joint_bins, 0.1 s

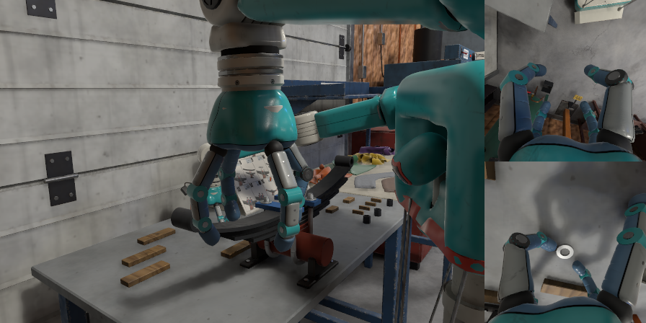R joints 70 39 -71 50 -97 77 -11, 597 -305 4, 0 0 -100, -82 -57 0, 37, tips 0 -25 111, 96 0 108, 0 25 111, -96 0 109. L joints 71 89 -49 117 -73 99 -93, 376 367 261, -1 -1 -100, -78 -63 1, 77, tips 0 45 123, 45 0 123, 0 -45 123, -45 0 123. Torso joints 427. Base. Camera 327 708 381, 17 -97 -17, -99 -17 -3

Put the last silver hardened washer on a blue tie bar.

128 127 128 127 128 128 127 75 128 128 128 128 128 128 128 128 128 128 128 128 128 128 128 128 128 128 128 155 128 128 128 128 128 128 128 128 128 128 128 128 128 128 128 128
